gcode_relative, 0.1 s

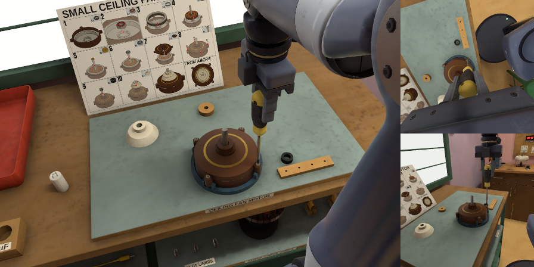R 365 -121 240, 0 0 -100, -96 26 0, 33. Base. Camera 22 190 674, 61 -31 -73, -53 -84 -8

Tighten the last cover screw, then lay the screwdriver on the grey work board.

G91 G1 X0.0 Y0.0 Z0.0 A0.0 B0.0 C12.6 S24.0
